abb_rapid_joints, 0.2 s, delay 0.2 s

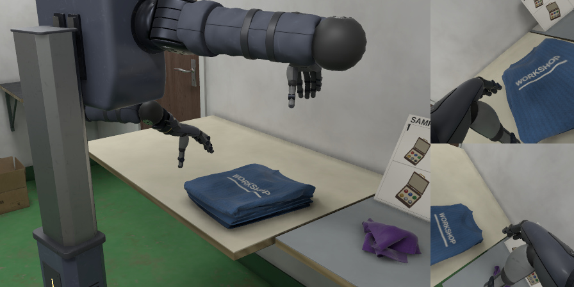R joints 68 81 -72 132 63 -60 39, 445 -273 1187, 0 -1 -100, 95 32 0, 96, tips 15 -12 123, 21 106 124, 4 106 126, -13 107 122, -28 104 102. L joints 11 35 -64 120 -18 -66 65, 394 73 953, 20 -4 -98, -96 20 -21, 96, tips 15 12 123, 21 -106 124, 4 -107 125, -12 -107 121, -28 -103 103. Torso joints 903. Base. Camera -617 -960 1489, 69 65 -32, 68 -73 -2
T_ROB_R: MoveAbsJ [68.4,80.5,-71.7,132.2,63.1,-59.9,38.6], vmax, fine, tool0;
T_ROB_R: g_MoveTo 96.0;
T_ROB_R: Set_thumb [15.4,-11.8,123.1];
T_ROB_R: Set_index [21.4,105.6,124.3];
T_ROB_R: Set_middle [4.1,106.2,125.5];
T_ROB_R: Set_ring [-12.7,106.8,121.6];
T_ROB_R: Set_little [-27.6,104.2,101.9];
T_ROB_L: MoveAbsJ [11.4,35.4,-64.5,119.9,-18.0,-66.2,65.0], vmax, fine, tool0;
T_ROB_L: g_MoveTo 96.0;
T_ROB_L: Set_thumb [15.0,12.2,123.0];
T_ROB_L: Set_index [20.9,-106.2,124.0];
T_ROB_L: Set_middle [3.8,-106.8,125.5];
T_ROB_L: Set_ring [-12.1,-107.0,121.4];
T_ROB_L: Set_little [-27.5,-102.8,103.1];
Set_torso [903.4];
Set_base [0.0,0.0,0.0];

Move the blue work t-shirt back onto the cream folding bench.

T_ROB_R: MoveAbsJ [62.4,77.0,-74.7,135.1,47.1,-60.3,53.3], vmax, fine, tool0;
T_ROB_R: g_MoveTo 73.1;
T_ROB_R: Set_thumb [15.4,3.3,124.1];
T_ROB_R: Set_index [21.4,88.4,125.8];
T_ROB_R: Set_middle [4.1,90.5,125.5];
T_ROB_R: Set_ring [-12.7,89.7,121.7];
T_ROB_R: Set_little [-27.7,93.4,107.9];
T_ROB_L: MoveAbsJ [10.4,35.2,-64.9,119.5,-19.3,-66.2,65.4], vmax, fine, tool0;
T_ROB_L: g_MoveTo 71.4;
T_ROB_L: Set_thumb [15.1,-6.1,124.1];
T_ROB_L: Set_index [20.9,-87.5,125.1];
T_ROB_L: Set_middle [3.8,-90.2,125.5];
T_ROB_L: Set_ring [-12.1,-89.6,121.6];
T_ROB_L: Set_little [-27.6,-90.1,108.8];
